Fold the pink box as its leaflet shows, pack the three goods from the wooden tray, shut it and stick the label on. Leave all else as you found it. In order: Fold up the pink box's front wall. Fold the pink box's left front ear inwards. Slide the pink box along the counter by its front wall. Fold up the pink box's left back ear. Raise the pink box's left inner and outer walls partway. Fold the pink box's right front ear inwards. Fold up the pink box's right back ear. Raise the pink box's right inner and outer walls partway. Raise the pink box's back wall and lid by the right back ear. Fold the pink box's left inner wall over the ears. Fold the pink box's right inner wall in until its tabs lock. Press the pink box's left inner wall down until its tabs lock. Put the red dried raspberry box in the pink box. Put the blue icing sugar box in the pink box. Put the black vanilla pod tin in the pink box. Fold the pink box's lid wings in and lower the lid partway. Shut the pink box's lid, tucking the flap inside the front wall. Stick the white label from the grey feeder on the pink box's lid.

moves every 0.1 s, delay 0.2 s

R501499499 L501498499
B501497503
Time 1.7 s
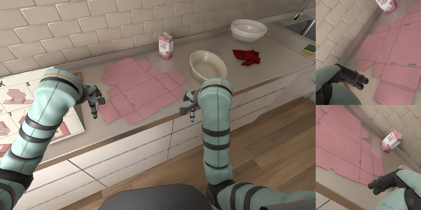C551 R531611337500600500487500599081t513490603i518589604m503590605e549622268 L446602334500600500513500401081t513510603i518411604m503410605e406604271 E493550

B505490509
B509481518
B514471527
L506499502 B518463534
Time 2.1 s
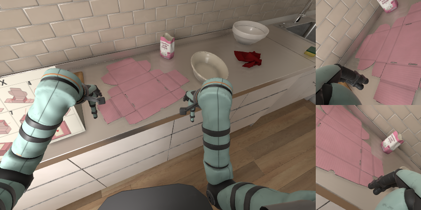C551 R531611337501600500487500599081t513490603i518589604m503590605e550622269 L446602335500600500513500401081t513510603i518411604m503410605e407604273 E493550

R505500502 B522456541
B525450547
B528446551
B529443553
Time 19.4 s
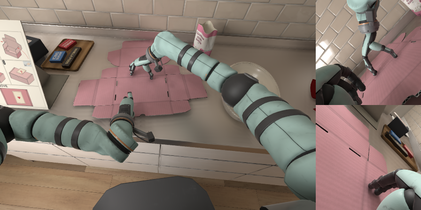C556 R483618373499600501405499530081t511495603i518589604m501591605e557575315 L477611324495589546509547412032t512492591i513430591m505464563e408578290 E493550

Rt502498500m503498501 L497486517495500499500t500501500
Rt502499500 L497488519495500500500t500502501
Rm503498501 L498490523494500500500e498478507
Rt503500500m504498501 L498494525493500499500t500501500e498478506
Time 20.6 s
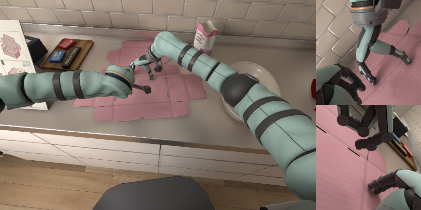C556 R483618372498600502405498530081t513494603i518589604m503591605e557575314 L475609350497598521510521403031t513491591i513430591m505464563e407561295 E493550

Rm503495501 L499503502
hold
Rm502494501
hold
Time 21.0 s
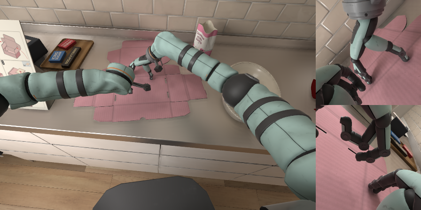C556 R483618372498600501405498530081t513494603i518589604m505591605e557575314 L474611353498599517511517402031t513491591i513430591m505464563e408562295 E493550

Rm501494502
Rt504501501
L501500500
Rm500494502
Rt505501500m500493502
hold
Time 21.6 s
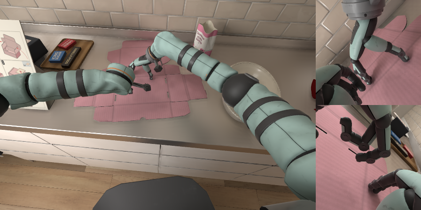C556 R483618372499600501405498530081t512494603i518589604m505591605e557575314 L475612352498598517511517402031t513491591i513430591m505464563e408562295 E493550

Rm499493502
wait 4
Rt506501501m499492503
hold
hold
Rt505501500m499492502
hold
Rm499491502
L499485507
L498464519
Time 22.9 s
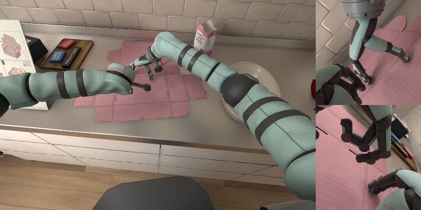C556 R483618372498600501404498529081t515493603i518589604m504590605e557575314 L475612353498598517511517402031t513491591i513430591m505464563e409562295 E493550

Rt503501500 L499463508501500500500e499476503
Rm499491501 L501477482503500501500
Rt502502500 L503490460504500501500
L504499447505500501500
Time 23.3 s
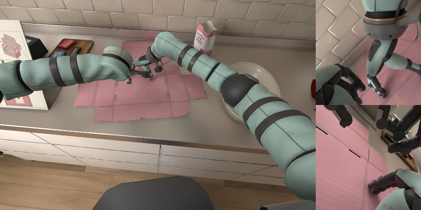C556 R483618372498600501404497529081t515493603i518589604m504590605e557575314 L474601356499598518511518402031t513491591i513430591m505464563e408556296 E493550

Rt502502501 L505504442505500501500
Rt501502501m499490502 L506505441505500501500e502510500
L505513450504500501500e506515501
L504526464503500500500e507525499
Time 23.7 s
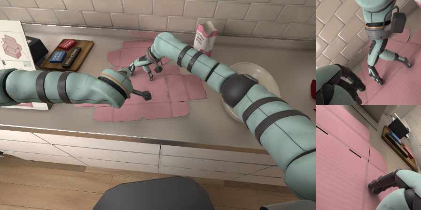C556 R483619372498600501404498529081t514492602i518589604m503590605e557575314 L476599335497597526510526404031t513491591i513430591m505464563e405557295 E493550

Rm500490503 L503537480501500500500e506528496
Rt501502500 L501544495500501501500e503524495
L500536502e501516496
L500520502e501508498
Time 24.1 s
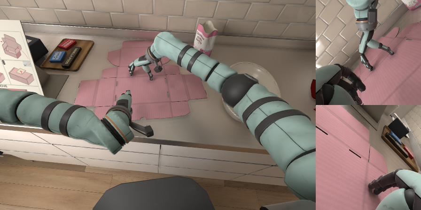C556 R483618372498600501404498529081t514492603i518589604m503590605e557575314 L477609319497595531510531405031t513491591i513430591m505464563e408566294 E493550

L500508503
L500502505
L499502508
Rt501501500 L499502510
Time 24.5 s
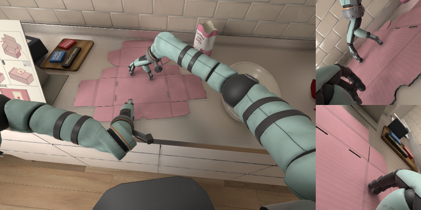C556 R483618372498600501404498530081t514493603i518589604m503591605e557575315 L477620320497595531509531405031t512490591i513430591m505464563e408570293 E493550

L499501508501500500500
Rm501488502 L500500504503500500500
Rt500502500 L500498503505500500500
L500497502506500500500
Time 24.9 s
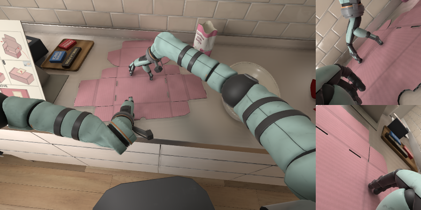C556 R483618372498600501405498530081t514493602i518589604m503591605e557575315 L477620323497595530509530405032t512491591i513430591m505464563e408569294 E493550

L500496502507500500500
L500494502509500501500t501498499
L500492502509500501500t501497499e500511495
Rm500488502 L500491503507500501500e499511494
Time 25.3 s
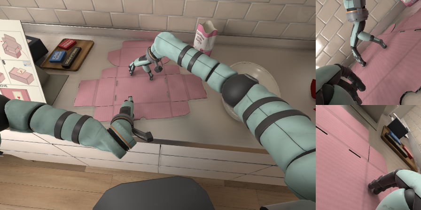C556 R483618372498600501405498530081t514493602i518589604m503590605e557575315 L477618323497593538508538408033t513493591i513430591m505464563e408571293 E493550

L500490505t500496499e499505497
Rm501487502 L500489507502499500500t500495498e499498500
L500487509e499492503
L500485511t500494498
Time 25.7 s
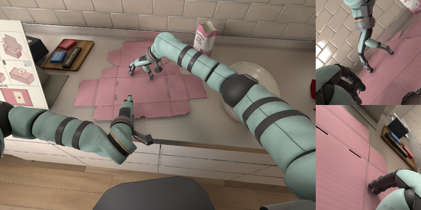C556 R483618372498600501405498530081t513493602i518589604m503590605e557575315 L477615323496589546508546412034t513493592i513430591m505464563e408575291 E493550

L499484515500500500500t500494498
L499485519498500500500
Rm503489503 L498487523497499500500t500494498
L497489527496499499500
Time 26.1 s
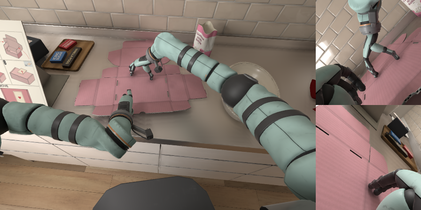C556 R483618373498600502405498530081t512494602i518589604m502589605e557575315 L477610326496589546508546411033t513492591i513430591m505464563e407571293 E493550

Rt503500500 L497494531495500499500e498477505
Rm503490502 L497498533494500500500e499479505
Rt503500501m504491502 L496503533494500500500e500486503
Rt503500501 L496507533493500499500t502504501
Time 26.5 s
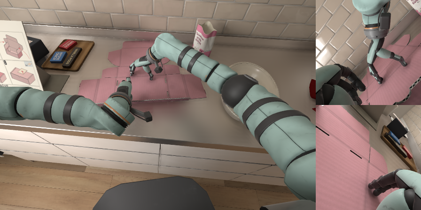C555 R483618373498600502405497530081t512495602i518589604m502588606e557575316 L476603334497592539508539408026t512486589i513430591m505464563e405562296 E493550

L496511530493500498500t503506502
Rm502493501 L497514527493500499500t503509502
Rt501501500 L498515522494500499500t502511502
Rm501495502 L498512517495500499500t501506501
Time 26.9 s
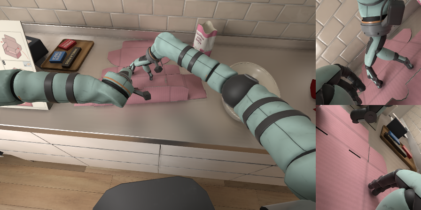C556 R483618372497600502405497530081t514493603i518589604m504587606e557575315 L475604346497596528509528404023t512482589i513430591m505464563e406556296 E493550

L499512512496500499500t501505500
Rm501496502 L499509509497500499500t500503500
Rm501496502 L499507506498500500500
Rm501496502 Lt500500499
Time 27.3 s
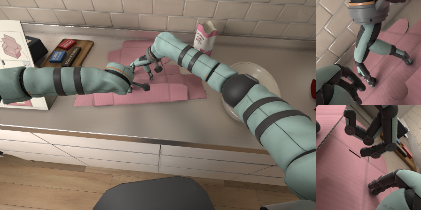C556 R483618372498600502405497530081t514494603i518589604m504587605e557575314 L474610353498598519509519402033t513493591i513430591m505464563e408557296 E493550

L499506503
Rm501496502 Lt500498499
hold
Rm501497501 Lt501497499
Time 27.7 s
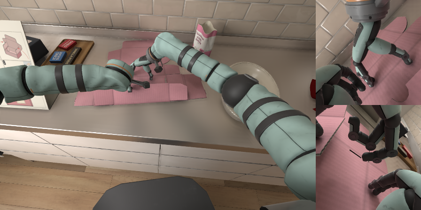C556 R483618373498600502405497530081t514495603i518589604m504588606e557575315 L474610355498599516509517402034t513494591i513430591m505464563e408557297 E493550

hold
Lt500497499
Rm502498501
Lt500497499
hold
Lt500497499
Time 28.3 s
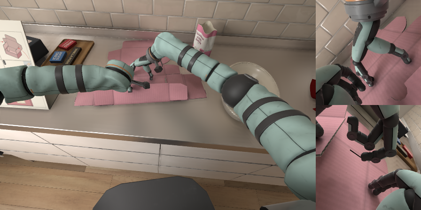C556 R483618373498600502405498530081t513495603i518589604m503589605e557575315 L474610354498599516509516402032t513492591i513430591m505464563e408558297 E493550

Rm502498502 Lt500497499
Rt503499500m502499502
L498502502496505500500t500497499
L497497498486513500500
Rm502499501 L492492492485521500500t499497499
L485489482493528500500
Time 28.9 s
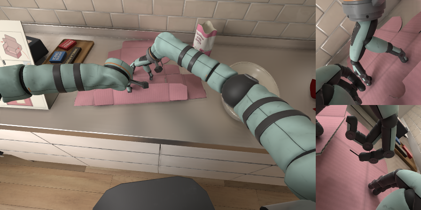C556 R483618372498600502405497530081t514495603i518589604m504589606e556575315 L474611353499599510503510401031t514490591i513430591m505464563e408557297 E493550

Rt501500500m500500501 L481491477499527499500t499499500e465490478
Rm499501501 L480497480500522499500t499501500
L481502484500518500500
Rt501500500 L482503486500517500500t499502500
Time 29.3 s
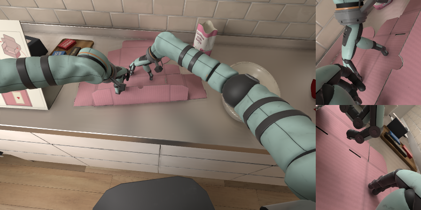C556 R483618372498600502405497530081t515494603i518589604m504588605e557575314 L468607345500600501467501406028t513488590i513430591m505464563e397551290 E493550

Rm500502501 L481504486499517500500
L478505488499517500500
L477507489499516500500t499501500
Rm500503500 L477507490499516500500
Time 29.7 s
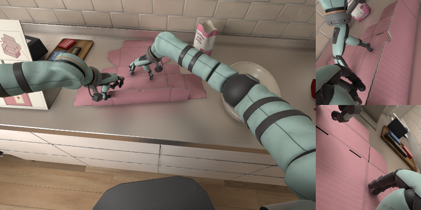C556 R483618372498600502405497530081t514494603i518589604m504588605e557575314 L460609338500600500443500418030t513490591i513430591m505464563e387550281 E493550

L481505496500517500500t499501500
L488501506500518500500
Rm499504501 L497498515500519500500
L506497520500518500500
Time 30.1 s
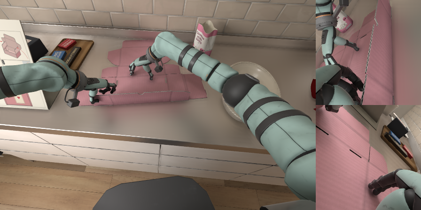C556 R483618372498600502405498530081t514494602i518589604m504588605e557575315 L451612335500600500424500435031t512491591i513430591m505464563e381549274 E493550

L513498521500517500500
Rm500505501 L517500520500517500500
L522502515500517500500
L526503510500518500500
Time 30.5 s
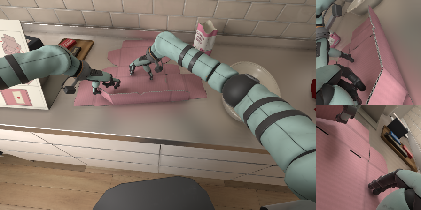C556 R483618372498600502405497530081t514494602i518589604m504588605e557575315 L454611344500600500409500458032t512491591i513430591m505464563e386552280 E493550

Rm499506500 L528503505500517500500
L529504500501516500500t501500500
L526505494501512500500
Rm499507500 L522503491500505500500t501499500e511500507
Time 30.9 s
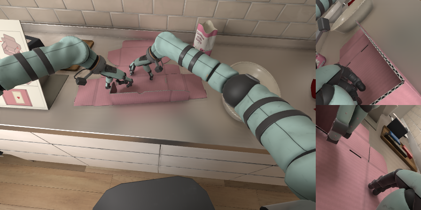C556 R483618372498600502405497530081t514494602i518589604m504588605e557575314 L466613347500600500401500483032t512491591i513430591m505464563e397557289 E493550

L519501489
Rt501500500 L515501488
Rm499507500 L510502490
hold
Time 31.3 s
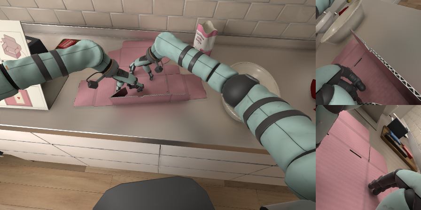C556 R483618372498600502405497530081t514495603i518589604m504589605e557575314 L475614343500600500400500491031t513491591i513430591m505464563e402558293 E493550

Rm499507500
hold
Rm499508499
hold
hold
